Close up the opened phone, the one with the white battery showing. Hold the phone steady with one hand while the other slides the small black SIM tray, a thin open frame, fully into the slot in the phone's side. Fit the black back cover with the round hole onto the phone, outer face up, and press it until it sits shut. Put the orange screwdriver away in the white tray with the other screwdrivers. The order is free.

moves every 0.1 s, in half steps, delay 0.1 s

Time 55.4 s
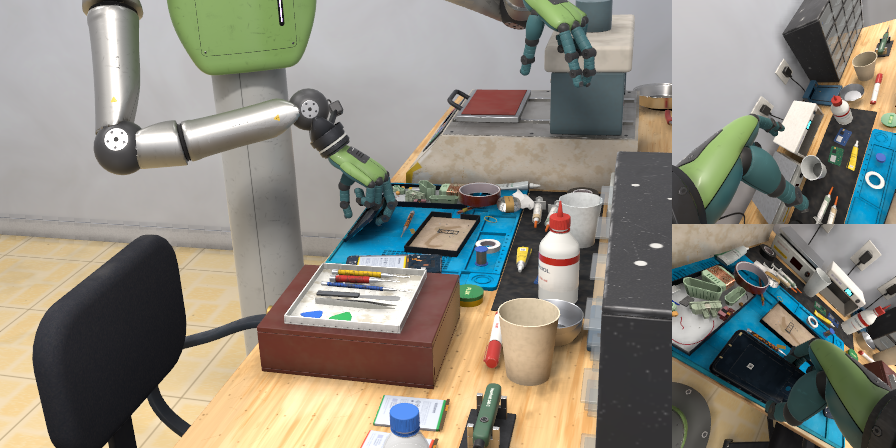C521 R505647632494600502595506469045t517510624i522569625m504571625r489540566l479539560e401605626 L582582608499600501442499582096t515512623i523394624m506394625r490460566l478461560e589570703

R492478502510500530500
R496484501506500521500
R498492501503500512500
hold
Ri499500501
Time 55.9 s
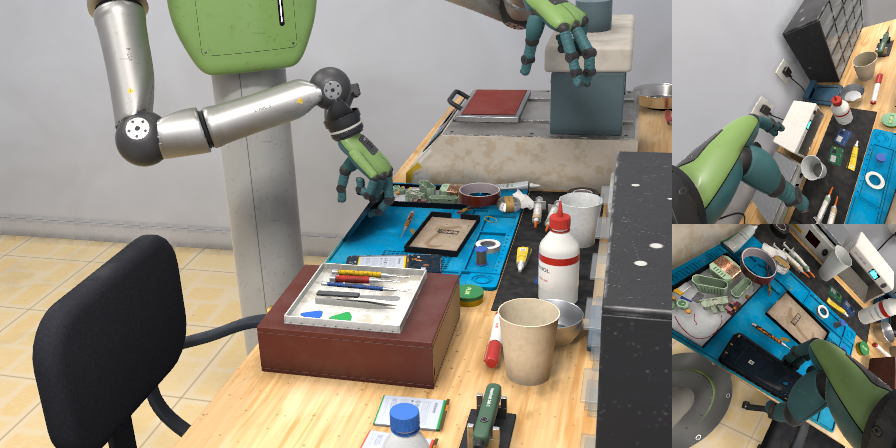C521 R503642633470595510590531470046t517510624i522571625m504571625r489540566l479539560e412601622 L582583608499600501442499582096t515512623i523394624m506394625r490460566l478461560e589570703

hold
Rt498506501i502499500m502497500r501500500
Rt498508501i503495500m502495500
Ri502495500m502495500
Rt499506500i501495500m501495500
Rt500506500i500494500m500495500
Rt500506500i500494500m500495500
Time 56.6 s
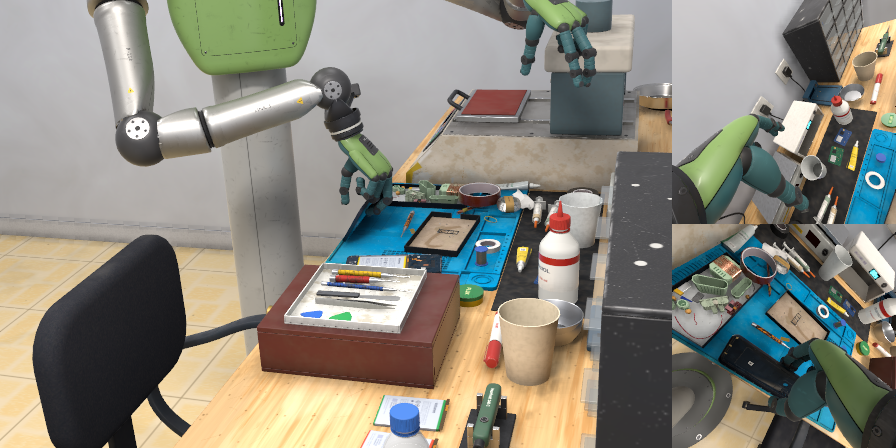C521 R503642633470595510590531470034t515517625i524567626m506566626r490540566l479539560e412601622 L582583608499600501442499582096t515512623i523394624m506394625r490460566l478461560e589570703

Rt500506500i500494500m500494500
Rt500506500i500494500m500494500
Rt500506500i500494500m500494500
Rt500506500i500494500m500494500
Rt500506500i500493500m500494500
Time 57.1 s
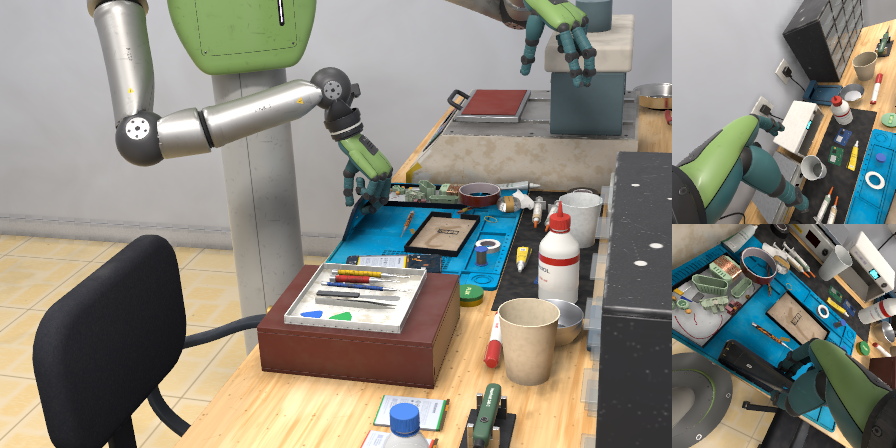C521 R503642633470595510590531470015t515527625i524557626m506557626r490540566l479539560e412601622 L582583608499600501442499582096t515512623i523394624m506394625r490460566l478461560e589570703

Rt500506500
Rt500506499
Rt500506499
Rt499505500
Rt499500500i500498499m500499499
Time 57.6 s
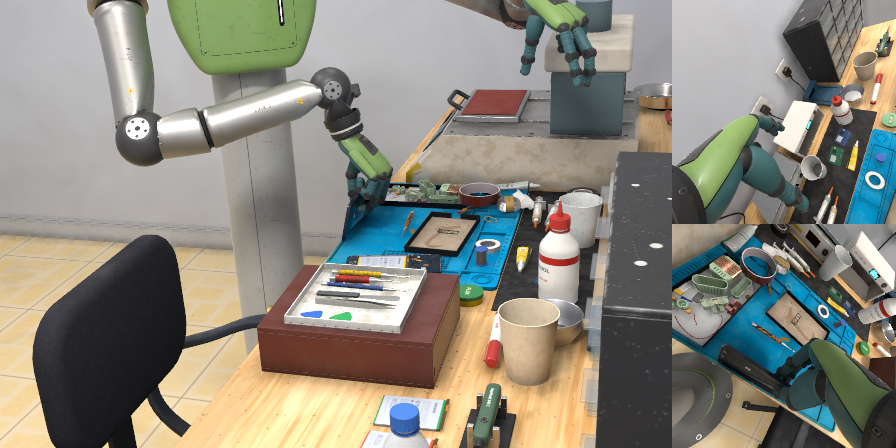C521 R503642633470595510590531470000t516536624i524551626m506551626r490540566l479539560e412601622 L582583608499600501442499582096t515512623i523394624m506394625r490460566l478461560e589570703

Rt501514495i497490496m499492495r500500499l500500498
Rt504528486i495484492m498485491r500500497
Rt506538478i493480490m498481488l500500497
R500498500i494481490m498482489r500500497 Lt500497501i500506501m500503500
R500490500i494480490r500500497l501500497 Lt500495501m500505500
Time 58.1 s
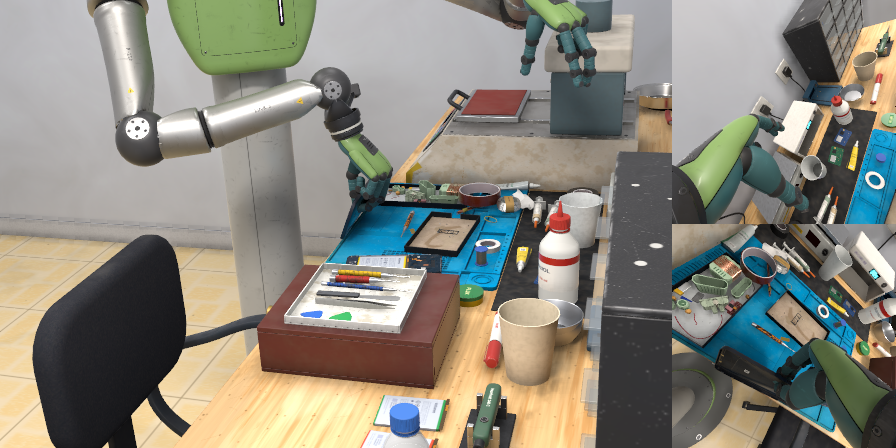C521 R503642633470595510590531470000t515538624i523548625m507549624r491540564l479539558e412601622 L582583608499600501442499582096t515512623i523394624m506394625r490460566l478461560e589570703

R500478500t506536480 Lm500505500
R501464496499498496500r500500497l501501498 L498502501500502500500t500496501m500504500
R501456489499496490500l500500498 L492502500498508501500t500494501i500503500r500500499l500499499
R504462474498494476500r499500497l500500498 L477508500494522502500t500499500i501500500r500501500
R504472462498492461500 L465514501492536502500r500501500
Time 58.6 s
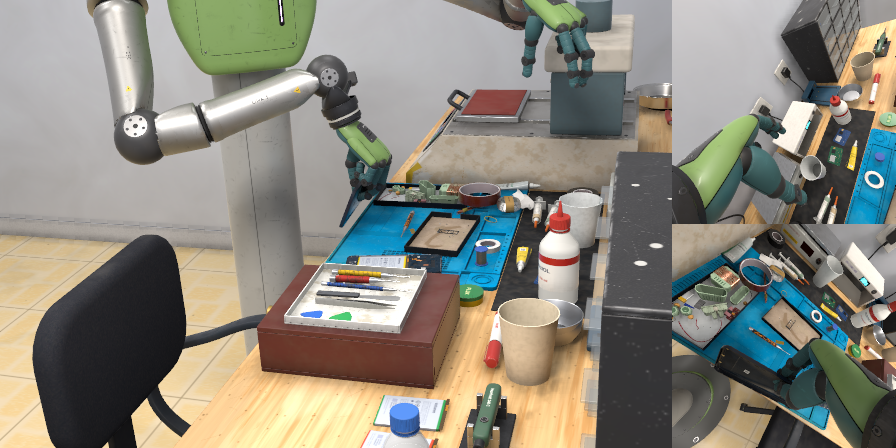C521 R503635632474596509592528471000t515539623i523548625m506549625r491540560l479540554e411599620 L581583608499600500444499583090t515505625i523401625m506400625r490460566l478461560e589570704

R506478451498488451500t506536479r500501498l500501498 L453518502490546503500r500500501l501500501
R506480445496486445500e411502500 L446520500486552504500r500499500
R506482443497486443500 L444522500486556504500
R506484445497486443500r499501499l500501499 L444520500486558502500
R508486444497488443500 L446520500486556504500
